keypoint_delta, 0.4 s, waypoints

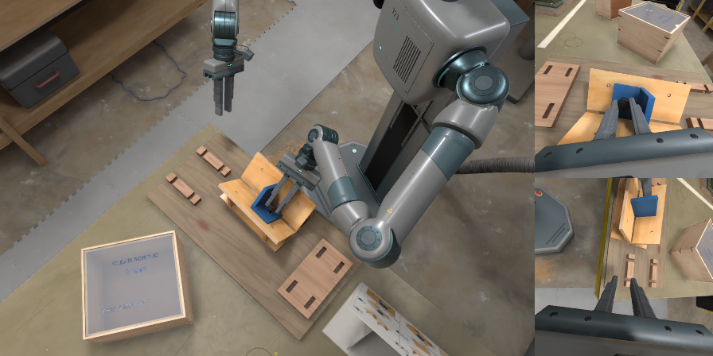R -123 1069 753, -7 87 -49, -64 -41 -64, 29. L 39 1154 459, -51 71 -49, -82 -22 53, 26. Base. Camera 1254, 1 90 43, 100 -2 0

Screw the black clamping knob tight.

R500500500 L500500500533519493466480507 B500500500
